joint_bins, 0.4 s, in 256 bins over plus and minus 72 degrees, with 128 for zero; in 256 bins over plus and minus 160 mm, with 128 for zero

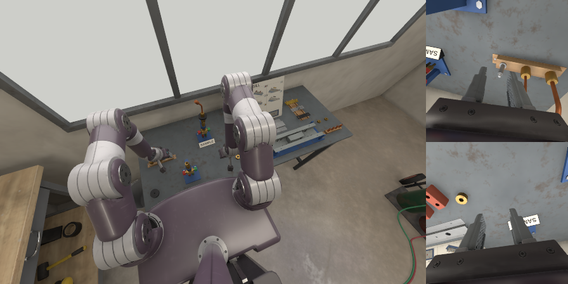R joints 8 45 30 128 0 -40 0, 327 -228 932, 29 -4 -95, 14 99 0, 45. L joints -6 49 31 97 -37 -19 37, 452 103 910, 28 -23 -93, 13 97 -20, 38. Torso joints 867. Base. Camera 5 -25 1726, 47 -18 -86, -36 -93 0

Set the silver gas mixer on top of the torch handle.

128 128 128 128 128 128 128 121 121 124 153 91 162 154 90 103 128 128 128 128
